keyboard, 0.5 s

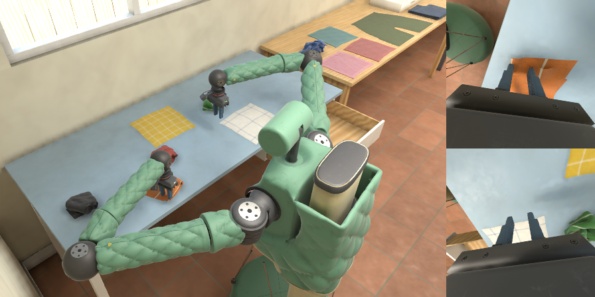R -34 1089 1512, 0 100 0, -70 0 72, 30. L -263 1211 1071, 0 100 0, -86 0 51, 29. Base. Camera 2031, -1 66 75, 100 1 0

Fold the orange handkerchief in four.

R> s1 L> a1 f1 s1 x2
